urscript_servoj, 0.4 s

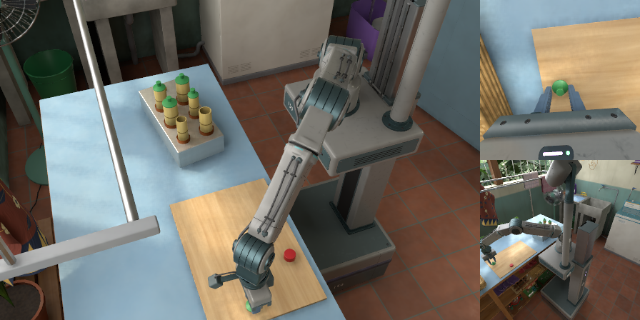R joints -54 66 -15 61 17 56 38, 513 488 843, -1 0 -100, 0 -100 0, 32. Torso joints 566. Base. Camera 712 947 1896, -23 -63 -74, -94 34 0
servoj([-0.9455, 1.1534, -0.2617, 1.0587, 0.3023, 0.9708, 0.6612])
rq_move(180)
set_torso([0.566])
set_base([0.000, 0.000, 0.0000])

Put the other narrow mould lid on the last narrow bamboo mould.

servoj([-0.9459, 1.1559, -0.2615, 1.0574, 0.3025, 0.9698, 0.6622])
rq_move(255)
set_base([0.000, 0.000, -0.0001])
